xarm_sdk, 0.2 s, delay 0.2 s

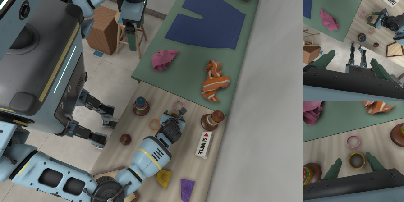R 535 42 851, 13 62 -77, 98 -22 -1, 75. L 331 157 1258, 0 0 -100, 0 -100 0, 110. Base. Camera 434 -229 1641, -4 39 -92, 98 18 4
right.set_servo_cartesian([534.8, 42.5, 850.8, -179.1, -39.4, 76.7])
right.set_gripper_position(578)
left.set_servo_cartesian([330.7, 156.7, 1258.2, 180.0, 0.0, 0.1])
left.set_gripper_position(850)
base.move(0.0, 0.0, 0.0)

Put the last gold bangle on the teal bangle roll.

right.set_servo_cartesian([539.7, 44.2, 843.6, -179.3, -39.4, 76.7])
left.set_servo_cartesian([330.4, 156.6, 1257.9, 180.0, 0.0, 0.0])
base.move(0.0, 0.1, 0.0)
